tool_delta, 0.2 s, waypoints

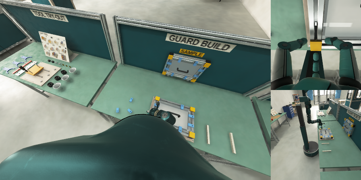R 143 759 192, 0 100 1, 65 1 -76, 58, tips 0 -37 152, 33 19 153, -32 18 152. Base. Camera 842, 0 85 53, 100 0 0

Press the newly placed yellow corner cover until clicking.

R520489502499499500501t500500500i500500500m500501500 B500500500
